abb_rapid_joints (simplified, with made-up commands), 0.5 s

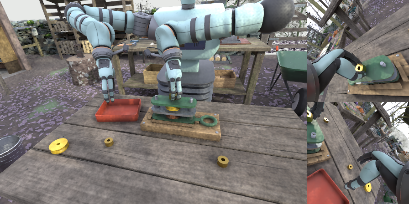R joints 97 80 -88 119 85 -56 63, 519 -202 144, 0 0 -100, 92 39 0, 72, tips 12 -3 104, 18 81 105, 3 82 105. L joints 102 30 -82 108 107 -128 169, 469 -2 127, 1 0 -100, -90 -44 -1, 21, tips 13 -23 104, 18 -56 105, 3 -56 105. Torso joints 211. Base. Camera 932 79 377, -82 -27 -50, -28 96 -7
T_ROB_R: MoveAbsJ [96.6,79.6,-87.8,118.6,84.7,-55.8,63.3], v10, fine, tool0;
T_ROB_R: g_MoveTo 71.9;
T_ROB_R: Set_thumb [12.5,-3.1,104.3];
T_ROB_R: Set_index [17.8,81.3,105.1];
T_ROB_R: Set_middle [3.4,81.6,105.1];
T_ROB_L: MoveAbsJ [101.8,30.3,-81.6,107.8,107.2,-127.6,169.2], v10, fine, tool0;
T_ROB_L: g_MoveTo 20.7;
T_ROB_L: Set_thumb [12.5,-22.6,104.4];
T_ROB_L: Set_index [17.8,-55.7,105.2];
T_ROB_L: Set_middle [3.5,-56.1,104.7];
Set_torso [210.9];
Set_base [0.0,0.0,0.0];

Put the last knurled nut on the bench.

T_ROB_R: MoveAbsJ [96.6,79.6,-87.8,118.6,84.6,-55.8,63.4], v10, fine, tool0;
T_ROB_R: g_MoveTo 71.6;
T_ROB_R: Set_thumb [12.5,-3.0,104.3];
T_ROB_R: Set_index [17.8,81.5,105.0];
T_ROB_R: Set_middle [3.5,81.6,104.9];
T_ROB_L: MoveAbsJ [102.1,33.2,-79.9,108.8,107.7,-127.4,165.0], v40, fine, tool0;
T_ROB_L: g_MoveTo 5.5;
T_ROB_L: Set_thumb [14.5,-39.0,99.4];
T_ROB_L: Set_index [16.8,-48.1,103.2];
T_ROB_L: Set_middle [3.8,-54.1,103.7];
Set_base [0.1,0.1,0.0];
